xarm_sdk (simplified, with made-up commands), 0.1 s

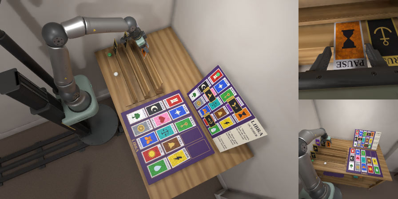R 575 90 983, 36 -1 -93, 3 100 0, 72. Camera 301 -595 1860, 16 35 -92, 91 -41 0
arm.set_servo_cartesian([575.0, 90.1, 983.2, 179.8, 21.2, 178.2])
arm.set_gripper_position(556)

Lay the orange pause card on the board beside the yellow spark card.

arm.set_servo_cartesian([574.8, 90.4, 983.3, 179.9, 21.2, 178.3])
arm.set_gripper_position(502)
